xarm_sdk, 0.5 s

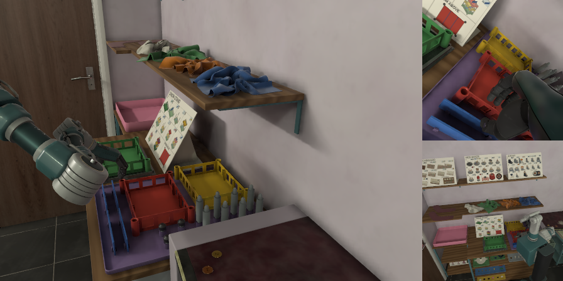R 392 -158 115, 8 -2 -100, 94 -34 8, 30, tips 15 25 125, 21 69 125, 4 69 125, -12 70 122, -27 72 109. Base. Camera -66 -1144 679, 64 67 -38, 73 -69 1
arm.set_servo_cartesian([392.1, -158.0, 114.8, 175.5, -0.2, 70.2])
arm.set_gripper_position(262)
arm.move_thumb(15.1, 24.7, 124.6)
arm.move_index(21.0, 69.3, 125.4)
arm.move_middle(4.1, 69.2, 125.2)
arm.move_ring(-12.5, 69.9, 121.7)
arm.move_little(-27.4, 71.8, 109.2)
base.move(0.0, 0.0, 0.0)

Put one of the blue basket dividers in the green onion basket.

arm.set_servo_cartesian([388.2, -158.1, 93.9, 175.7, 6.0, 70.0])
arm.set_gripper_position(147)
arm.move_thumb(15.2, 32.2, 124.7)
arm.move_index(21.0, 62.1, 125.5)
arm.move_middle(4.1, 62.4, 125.3)
arm.move_ring(-12.5, 62.6, 121.8)
arm.move_little(-27.5, 65.0, 109.3)
